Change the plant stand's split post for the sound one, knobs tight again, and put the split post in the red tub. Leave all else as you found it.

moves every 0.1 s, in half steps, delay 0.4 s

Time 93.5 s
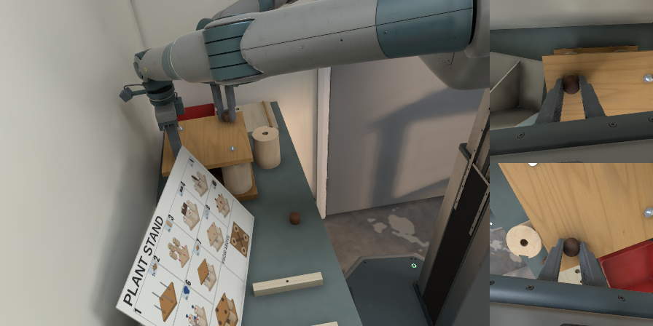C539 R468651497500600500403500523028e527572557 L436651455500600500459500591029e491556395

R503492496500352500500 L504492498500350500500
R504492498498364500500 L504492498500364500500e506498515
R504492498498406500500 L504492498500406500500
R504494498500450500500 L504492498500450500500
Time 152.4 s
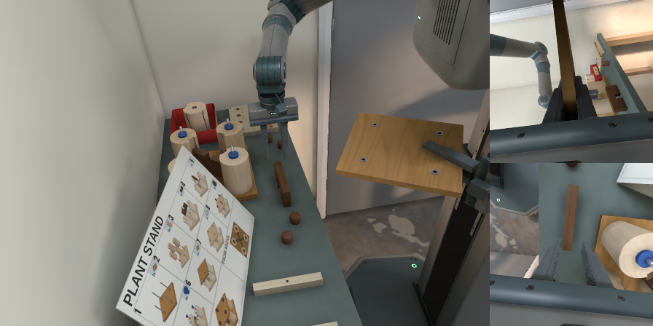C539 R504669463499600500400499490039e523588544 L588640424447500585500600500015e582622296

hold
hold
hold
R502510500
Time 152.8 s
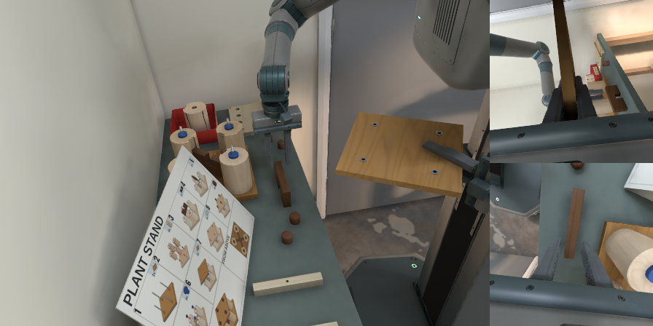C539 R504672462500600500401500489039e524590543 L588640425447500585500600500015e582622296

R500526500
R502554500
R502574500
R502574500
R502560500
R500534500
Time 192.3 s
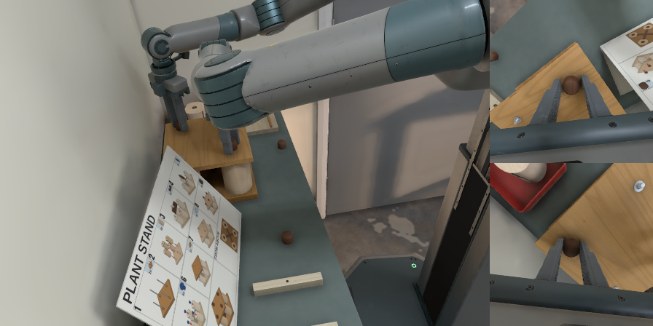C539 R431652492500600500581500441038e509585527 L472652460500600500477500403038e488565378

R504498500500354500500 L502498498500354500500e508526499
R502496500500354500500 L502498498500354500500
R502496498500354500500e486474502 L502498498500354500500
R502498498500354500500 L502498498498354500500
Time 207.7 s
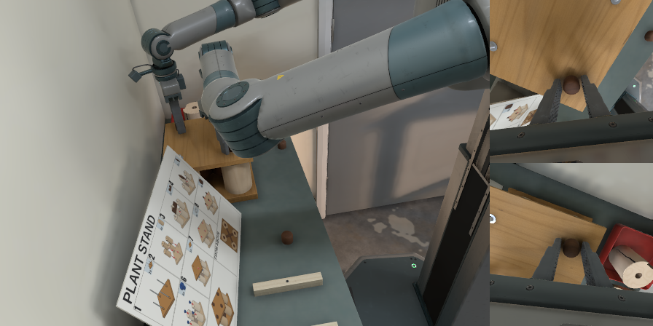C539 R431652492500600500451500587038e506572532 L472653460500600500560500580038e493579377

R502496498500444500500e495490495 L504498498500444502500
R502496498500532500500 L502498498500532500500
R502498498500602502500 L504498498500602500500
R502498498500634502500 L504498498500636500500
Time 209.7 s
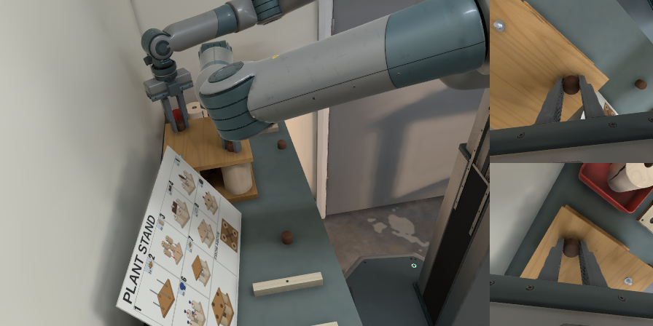C539 R431653492500600500594500535028e508580530 L473653460500600500570500428029e489568378

R502498498500604500500 L502498498500604500500
R502498498500560500500 L502498498500558500500
hold
hold
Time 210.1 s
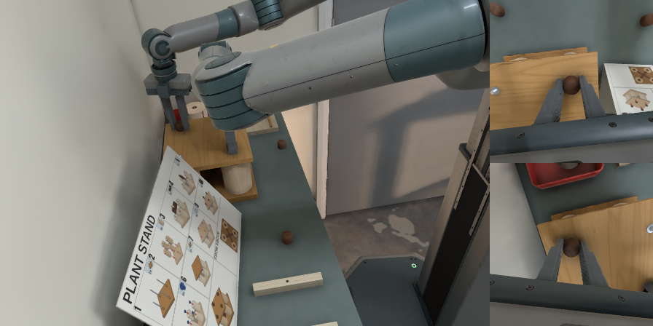C539 R431652492500600500590500456029e509583528 L473653460500600500495500400029e488564378

hold
hold
R502498500502502500517 L502498498500504500517
hold
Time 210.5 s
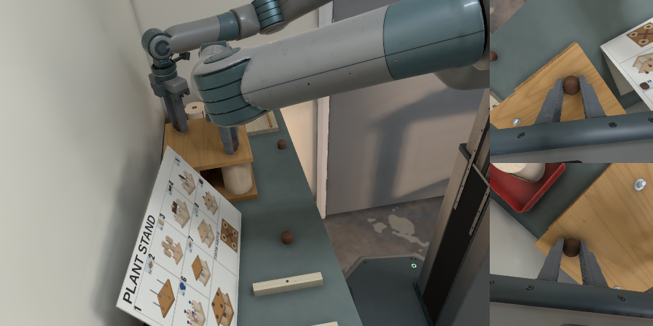C539 R431652492500600499569500428029e509585528 L473653460500600500462500408029e488564379

hold
hold
L502490498
L502476498
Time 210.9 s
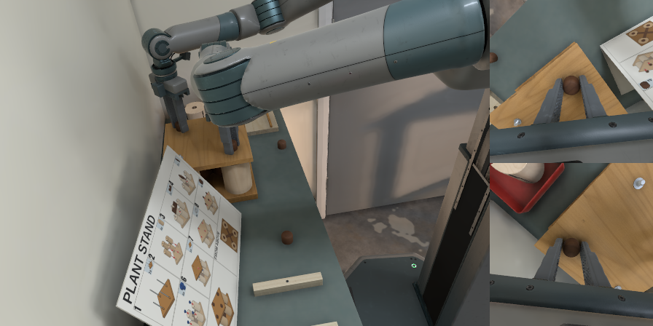C539 R431653492500600500569500427046e509585527 L473653460500600500461500408046e488564379

R503490496 L502454498
R504478498 L502430498e489456493
R504456498 L507424491500492500500
R502432498 L515436478500478500500
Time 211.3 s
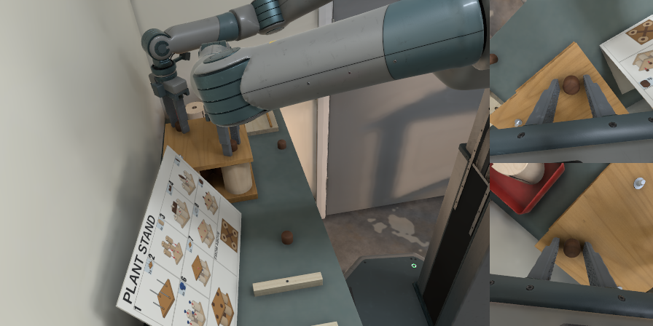C539 R431653492500600500569500427046e509585527 L473652460500600500460500408046e488563379

R510422499500492500500 L529468456500454500500
R522428501500476500500e497468525 L544504432500426500500
R543448507500448500500 L555536409500402500500
R568470512500418500500 L564562394500386500500
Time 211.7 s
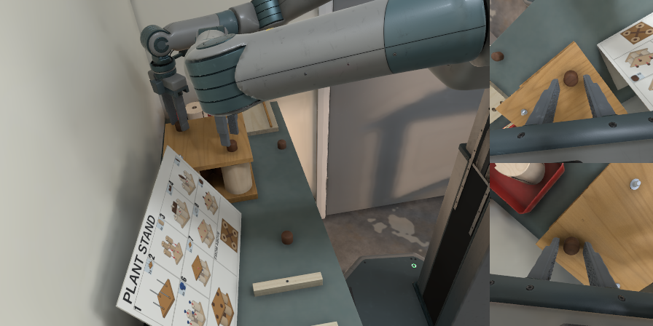C539 R431648492500600500569500427046e509583528 L473642459500600500463500407046e486556376

R587488518500392498500 L571578387500376500500
R603504522500376498500 L573586384500372500500
R610516523500366498500e560490579 L574592382500370500500
R614524523500360498500 L574596380500368498500
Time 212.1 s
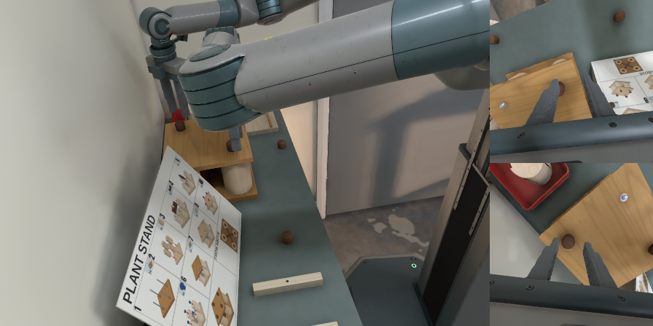C539 R436638493500600500583501445046e511579535 L480645447500600500509500400046e486560363

R614526523500358498500 L572596382500372498500
R615530520500358498500 L569594389500378498500e566590395
R614532523500360498500 L561584404500392500500
R614534523500360498500 L549570424500412500500
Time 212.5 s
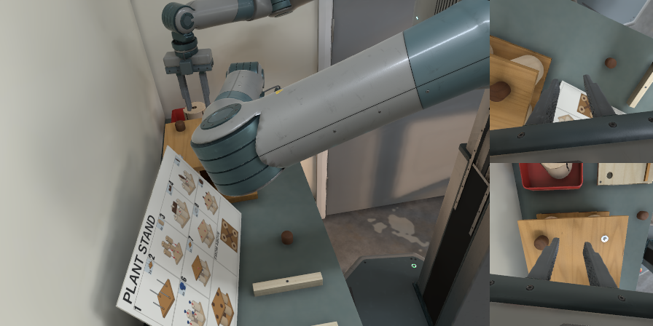C539 R453640497499600501599501513046e521578548 L492659428500600500572501431046e492575345

R614536525500360498500 L536556445500438500500
R614536523500360498500e565478555 L520542467500464500500
R612538523500360498500e565476551 L510530485
R612542523500358498500e562474547
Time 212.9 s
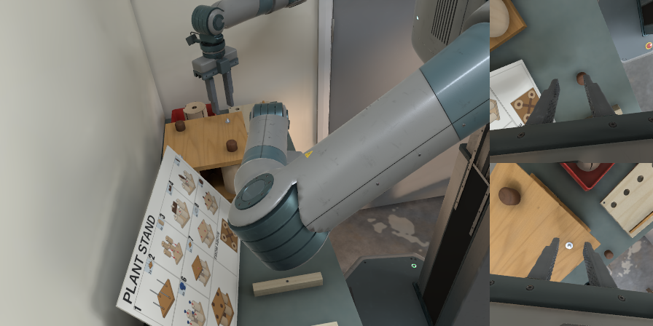C539 R471645501499600501561500579046e532576560 L502674412500600501599500487046e502588329

R612548523500360498500
R611556521500360500500
R605566520500372500500
R588574516500392500500
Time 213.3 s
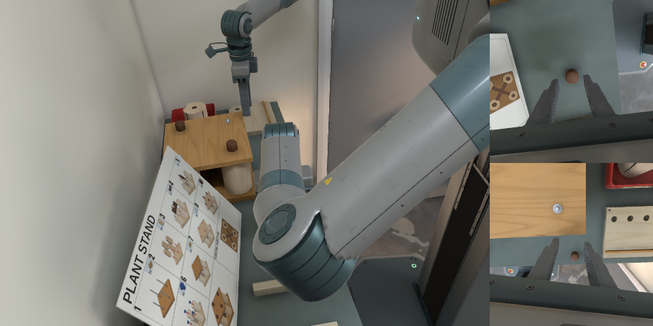C539 R488651505499600500487500599046e543572569 L504680408500600501600500503046e507593325

R564584510500422500500
R537592506500454500500
R516590502
R506576499
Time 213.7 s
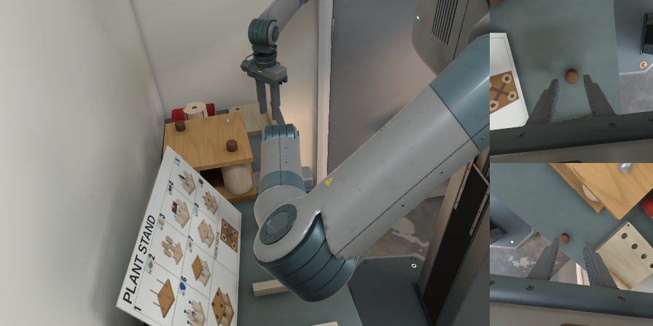C539 R505662508499600500424500566046e554571574 L504680408500600501600500503046e507593325

R504550498
R502526498500500500500
hold
hold
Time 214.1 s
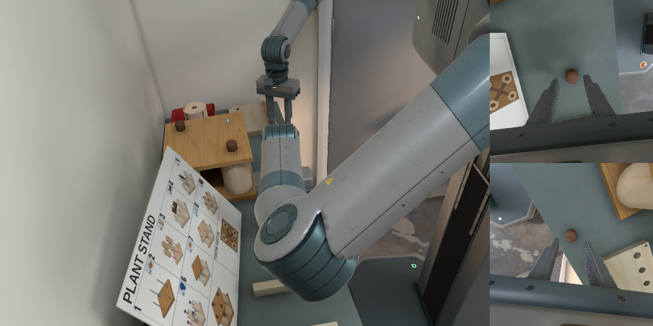C539 R509676509500600500413500549046e555576573 L504680408500600501600500503046e507593325

R502498498
hold
hold
hold
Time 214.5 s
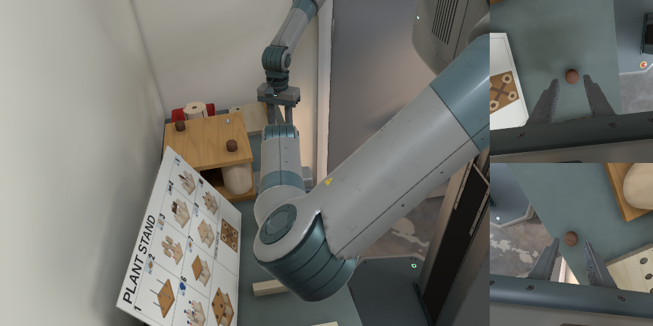C539 R509680509500600500413500549046e555578572 L504680408500600501600500503046e507593325

hold
R502496496
hold
hold
R502498498
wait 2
R502508500 L504510498
R502522500 L504524498
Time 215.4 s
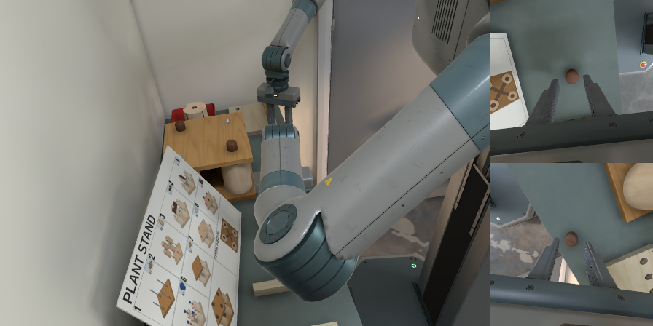C539 R509680509500600500413500549046e555578572 L504680408500600501600500503046e507593325

R502546500 L503546496
R502562498 L502562498
R502562498e488528481 L502560498
R504550498 L502548498
R502528500 L504528498
hold
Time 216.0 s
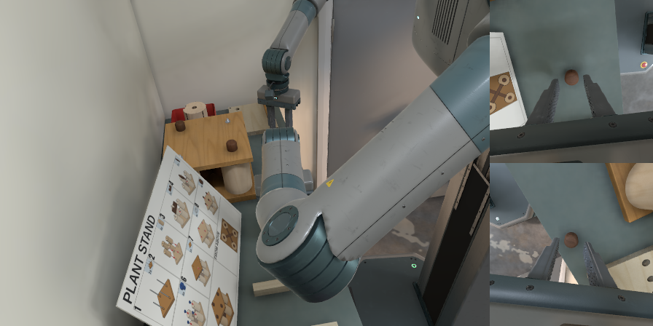C539 R509684509500600500413500549046e555581571 L504684408500600501600500503046e508596326

hold
R502498498500500500460 L502500500500500500460
R502498498500500500460 L502500500500500500460
R502498498500500500469 L502498500500500500460
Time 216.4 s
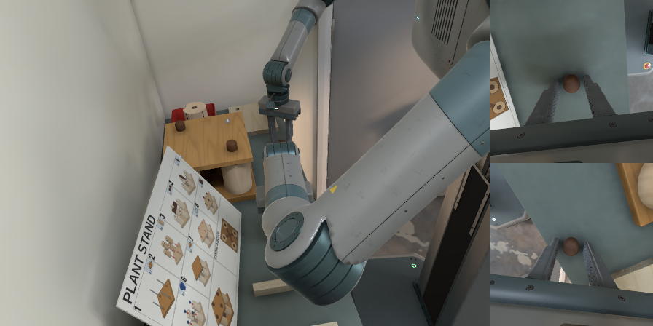C539 R509692509500600500413500549046e554583569 L504692408500600500600500503046e510599327

hold
L502498498
hold
hold
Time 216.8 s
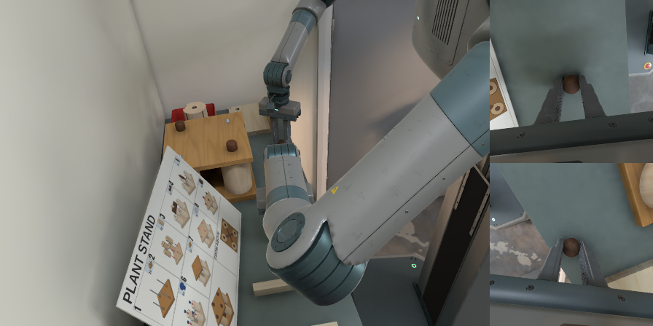C539 R510692509500600500413500549028e554583569 L504692408500600500600500503028e510599327

R502492500 L502486498
R502484500 L502470500
R502470500 L500442500
R502454498 L498422500500496500500e477462493
R502436498 L487412506500480500500
R502420498 L474414515500456500500
R500406498502498500500 L450420532500422500500
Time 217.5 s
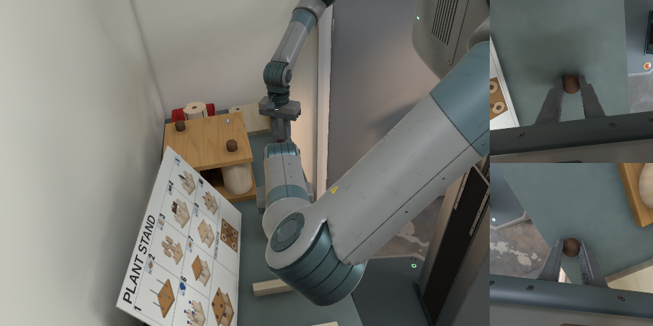C539 R510691509500600500413500549028e554582570 L504690408500600501600500503028e509597326

R498398496502496500500 L431426547500394500500
R491398495500486500500 L416432554500372500500
R481402490500472500500 L408438559500362500500e482508569
R466412484500450500500 L406442560500358500500
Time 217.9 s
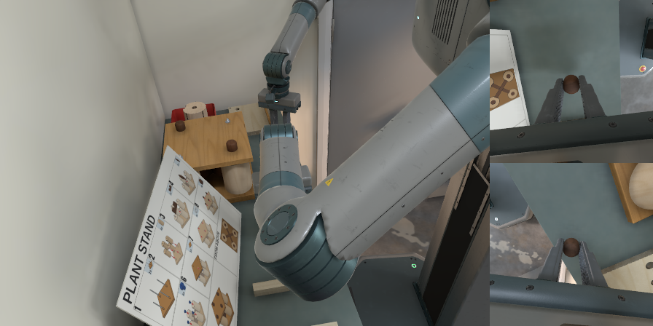C539 R509681509500600500413500549028e555577572 L502677409500600501599500516028e506593326

R453420479500432498500 L406446560500358502500
R441432475500418498500 L406450560500358502500
R434444474500412500500 L406454560500358502500
R434456474500408502500 L406454560500358502500e488500598
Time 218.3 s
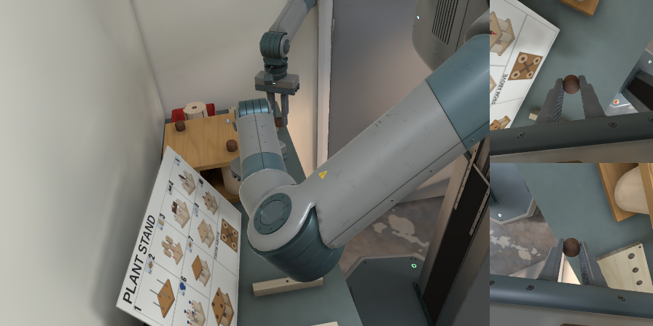C539 R507665509499600500409499541028e554570575 L488666418500600500565500576028e503594336

R434464474500408502500 L406454560500358502500e486492602
R434470474500408502500 L407454562500358502500e487484606
R434474472500408500500 L407454562500356502500e487478610
R434476472500406500500 L407456562500356502500e488470614
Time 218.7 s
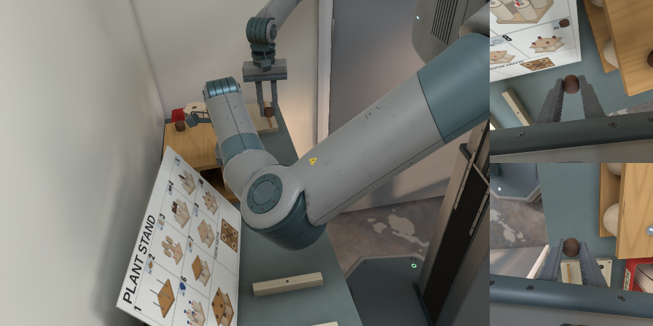C539 R498655505500600500400500497028e545567572 L473658428500600500492500600028e502596350

R434476474500406502500 L408456559498358502500e488460618
R436476473500412502500e444482467 L410460557498364504500e488450618
R443478475500418502500 L416462552498372504500
R451480480500430502500 L431472545498394504500
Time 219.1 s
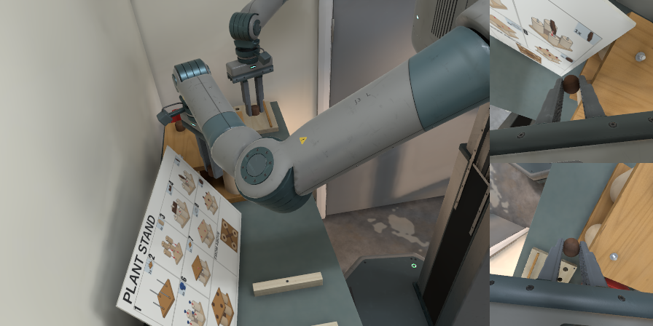C539 R487650501500600500414500448028e536565567 L457651439501600500423501564028e499593368

R462484482500442502500 L448482533500418504500
R472488487500458502500 L470498518500450504500
R483490490500472500500 L485508508
R491494493
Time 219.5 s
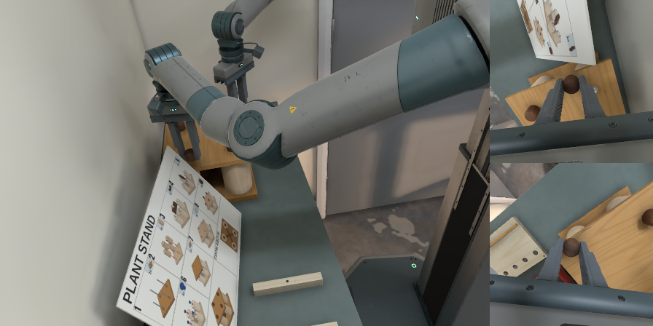C539 R477647497500600500449500414028e528563562 L443645448502600499400502494028e498584386

hold
R500496498500498500500 L502500498
hold
hold
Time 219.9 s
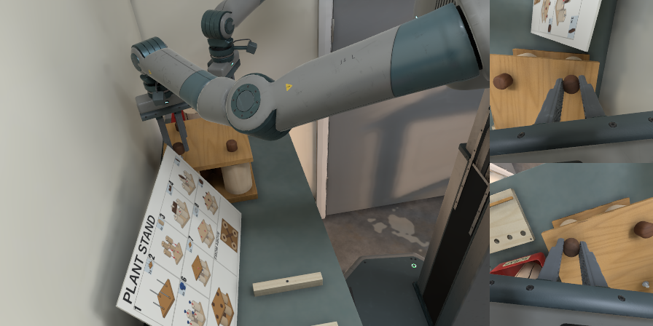C539 R472646495500600500470500405028e525562560 L437645452500600500406500466028e498582391

R502498498
hold
hold
L503496496
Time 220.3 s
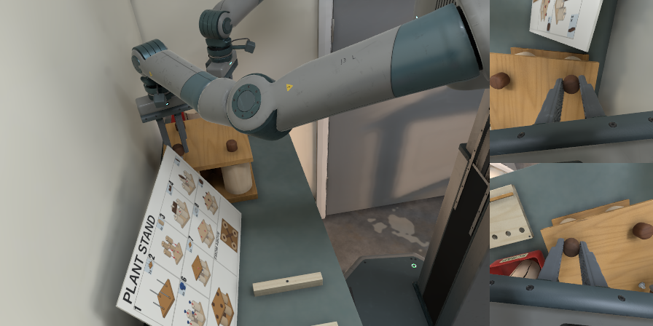C539 R471645495500600499472499404028e525562560 L437646452500600500406500465028e498582392

hold
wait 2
R496500500 L501500506
R490502501 L499502512
R484504504 L496502521
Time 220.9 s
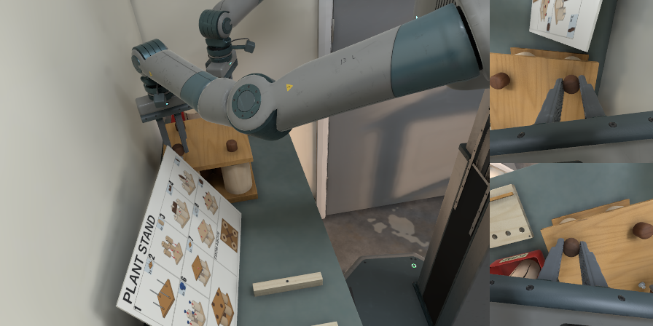C539 R471645495500600499472499404028e525562560 L437646452500600500406500466028e498582391

R484506504 L496504521
R488512503 L498510514
R496518500 L499516508
R500522498 L502520500
R502522498 L502522498
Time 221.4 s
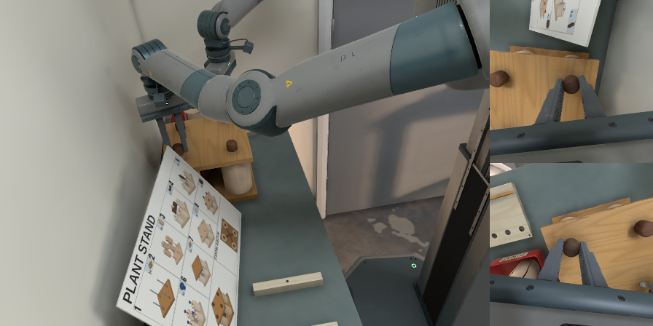C539 R469646496500600499472499404028e524562559 L436646454500600500406500466028e498580395

R502516498 L503516496
L504508498
hold
hold
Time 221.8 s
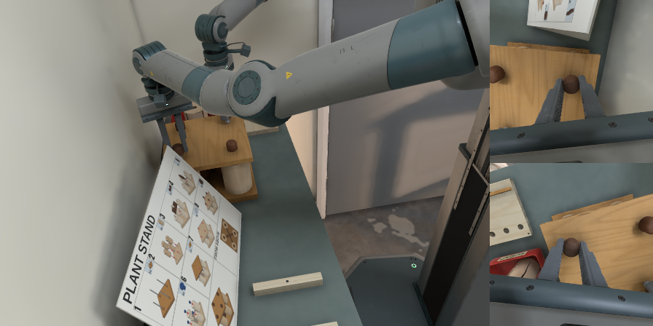C539 R468649496500600499472499404028e524564558 L436649456500600500406500466028e499579398

hold
R502498498500546500500 L504498498500546500500
R502498498500592500500 L504498498500592500500
R502498498500632500500 L506498497500630500500
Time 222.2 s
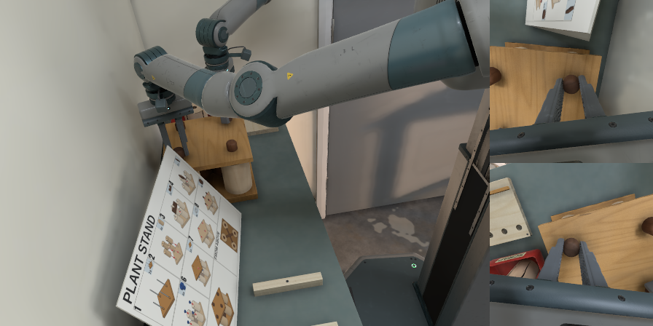C539 R468651496500600500472500404028e524564558 L436651456500600500406500466028e500579398

R502498498500644500500e503518496 L506498497500644500500e492480499
R504498498500648500500 L506498497500648500500
R504498498500648500500 L506498497500650500500
R504498498500650500500 L506498497500650500500
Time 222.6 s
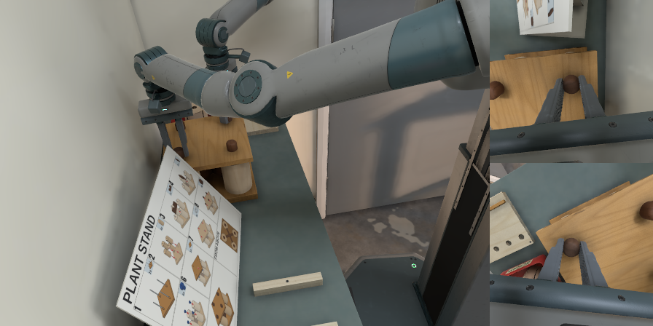C539 R468651496500600499438500421028e525566558 L436651456500600500400500503028e499579398

R504498498500650500500 L506498497500650500500
R504498498500650500500e501522492 L506498497500650500500
R504498498500650498500 L506498497500650500500
R504498498500650498500 L506498497500650500500e492480503
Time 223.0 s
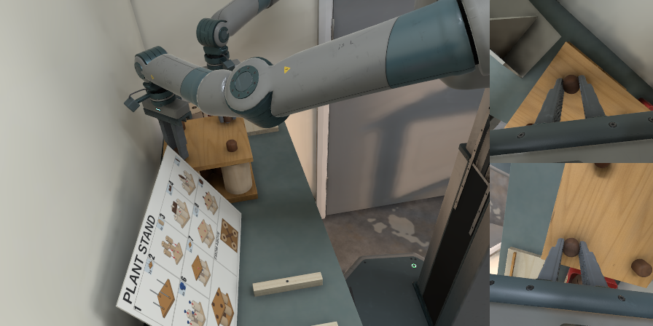C539 R468651496499600500400499492028e526569558 L436651456500600500434500575028e498577396

R504498498500650498500 L505498495500650500500
R503498496500650498500 L505498495500650500500
R503498496500650498500 L505498495500650500500
R502498496498650498500 L505498495500648500500
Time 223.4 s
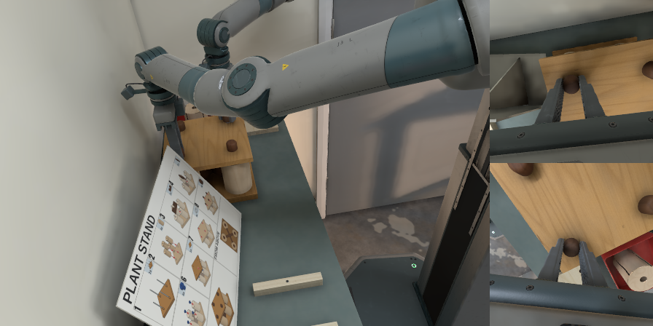C539 R468651496499600500427499568028e527573557 L436651455500600500511500599028e497576395

R502498498498650500500e505526491 L505498495500648500500
R502498498498650500500 L505498495500650500500
R502498498500648500500 L503498496500650500500
R502498498500648500500 L503498496500650500500
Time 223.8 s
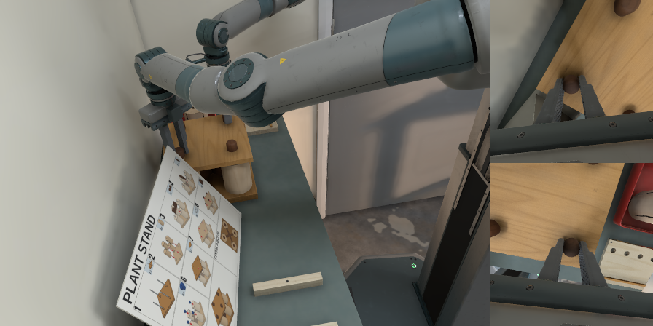C539 R468651496500600501501499600028e528577556 L436651455500600500581500558028e495574393

R502498498500642500500 L503498496500642500500e498482516
R502498498500604500500 L503498496500604500500
R502498498500560500500
L503498496500522500500
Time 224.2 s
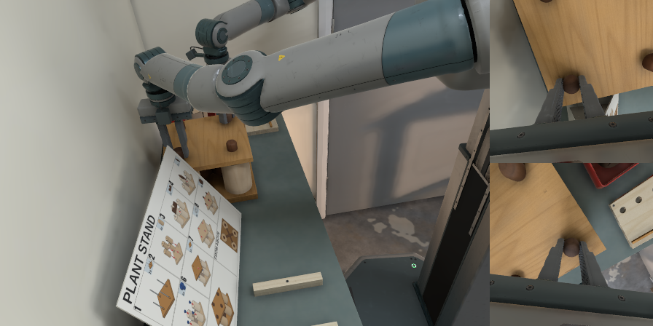C539 R468651496501600500574499567028e530582555 L436651455500600501598500480028e495573393

hold
hold
hold
R502498498500454502510 L505498495500454500510
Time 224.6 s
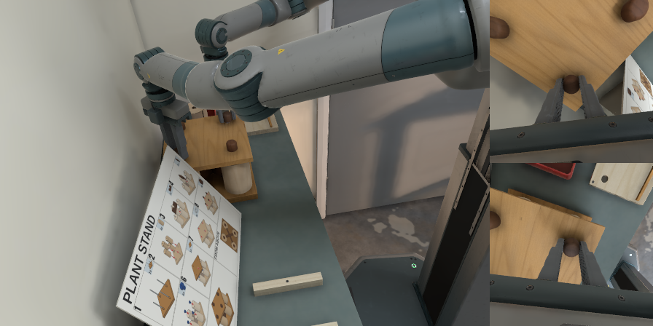C539 R468651496501600500596499527028e531585553 L436651455500600501579500439028e494571393

R502498498500408502500e491476507 L506498497500408500500
R502498498500368500500 L506496497500368500500
R504498498500354500500 L504496500500356500500
R504498498500352500500 L506496499500352500500
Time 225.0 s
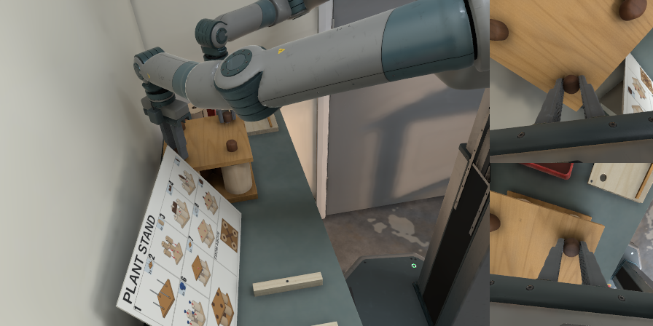C539 R468651496501600500595499530034e531584553 L436651455500600500581500441038e494571393

R504498498500350500500 L504498500500352500500e506502517
R502496498500352500500 L504496498500350500500
R502496500500350500500 L504496498500350500500
R502496498500352500500e488474503 L504496498500350500500
